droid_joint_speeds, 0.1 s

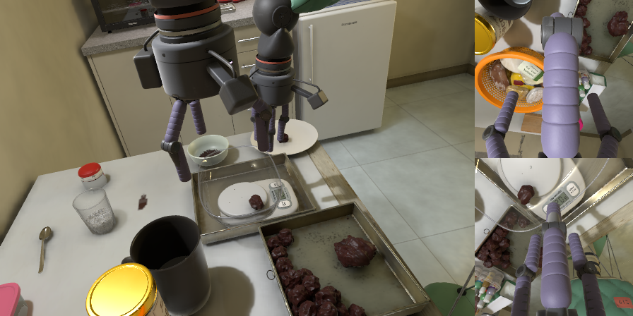R joints -37 64 6 54 -18 62 12, 587 238 943, 10 7 -99, 55 -83 -1, 41. L joints 23 19 3 78 -19 73 -18, 506 476 1084, 0 0 -100, 0 -100 0, 102. Torso joints 191. Camera 262 722 1312, 54 -62 -57, -81 -57 -14

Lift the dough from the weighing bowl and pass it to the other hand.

[-0.09, 0.43, -0.05, -0.36, -0.03, -0.05, -0.10, 0.60, 0.00, 0.00, 0.00, 0.00, 0.00, 0.00, 0.00, 0.00, 0.000]
